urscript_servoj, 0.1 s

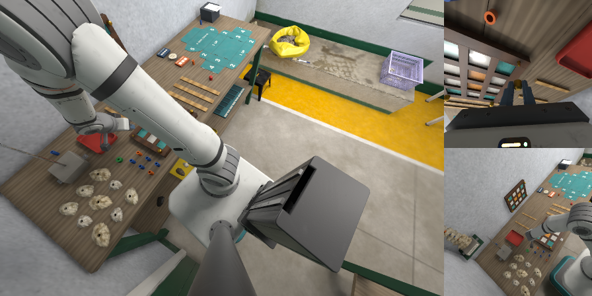R joints -23 25 123 -53 34 116, 528 88 902, 31 -35 -88, 74 67 0, 17. Torso joints 477. Base. Camera -39 103 1486, 26 -32 -91, -77 -63 0
servoj([-0.3941, 0.4395, 2.1451, -0.9212, 0.5913, 2.0202])
rq_move(215)
set_torso([0.477])
set_base([0.000, 0.000, 0.0000])

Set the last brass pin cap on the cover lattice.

servoj([-0.4847, 0.4709, 2.1721, -1.0486, 0.6493, 2.2643])
rq_move(255)
set_base([0.000, 0.000, 0.0005])
